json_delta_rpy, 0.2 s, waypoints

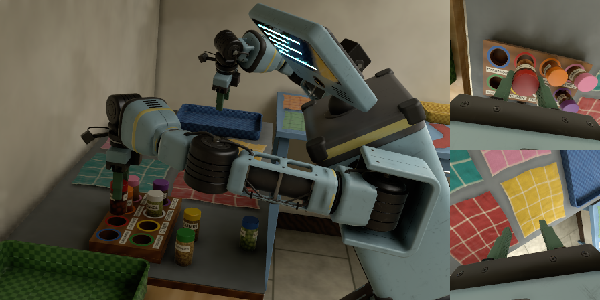R 449 -461 230, 2 -35 -94, -18 -92 34, 54. L 639 55 120, 2 1 -100, -1 -100 -1, 41. Base. Camera 329 1273 720, 5 -93 -35, -99 -9 11

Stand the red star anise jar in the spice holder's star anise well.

{"right": {"position": {"x": -0.3, "y": 0.0, "z": 0.1}}, "left": {"position": {"x": -0.5, "y": 0.0, "z": -12.8}, "grip": 0.33}}
